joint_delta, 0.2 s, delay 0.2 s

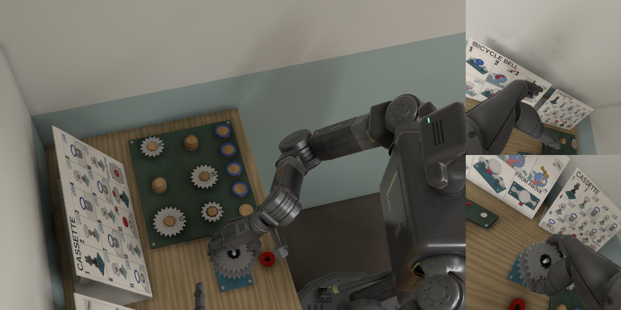R joints 45 13 -54 115 19 -106 55, 419 -14 125, -4 3 -100, 99 12 -4, 94, tips 15 5 125, 21 115 119, 4 113 122, -13 111 120, -28 107 101. L joints 54 36 -5 103 60 -90 95, 554 217 415, 34 -88 -34, -80 -46 39, 96, tips 15 12 123, 21 -106 124, 4 -106 125, -13 -107 122, -28 -104 102. Torso joints 368. Base. Camera 468 662 1703, -2 -52 -85, -100 2 1

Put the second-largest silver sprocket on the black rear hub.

R497502499499497505500485t499515500i500496501m500495501r501497501l500500499 B500500500
